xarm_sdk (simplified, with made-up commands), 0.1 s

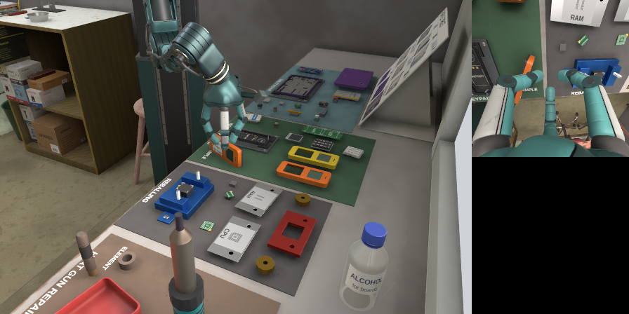R 403 197 97, 10 0 -99, 55 -83 5, 27, tips 0 -22 152, 19 11 152, -19 11 152. Base. Camera 1155 220 518, -85 1 -53, 1 100 0
arm.set_servo_cartesian([403.1, 197.2, 96.5, 177.0, -5.0, 33.6])
arm.set_gripper_position(157)
arm.move_thumb(0.0, -22.4, 152.4)
arm.move_index(18.9, 10.9, 152.5)
arm.move_middle(-18.7, 10.8, 152.5)
base.move(0.0, 0.0, 0.0)

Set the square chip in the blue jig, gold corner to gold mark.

arm.set_servo_cartesian([401.4, 198.3, 97.4, 176.9, -5.1, 33.6])
arm.set_gripper_position(160)
arm.move_thumb(0.0, -22.6, 152.5)
arm.move_index(19.4, 10.9, 152.3)
arm.move_middle(-19.2, 10.7, 152.3)
base.move(4.7, -0.1, -1.5)
